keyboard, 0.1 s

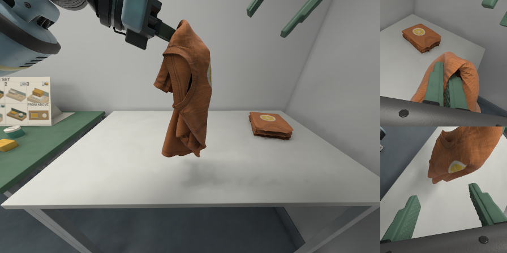R 145 -50 301, -57 82 1, -66 -47 59, 67. L -8 -8 329, 85 39 35, 38 0 -93, 4. Base. Head 0 31. Camera 1211, 0 52 85, 100 0 0

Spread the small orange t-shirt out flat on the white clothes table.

R> f2 s1 k2 e1 j2 L> a4 r3 s1 e1 j1 x4
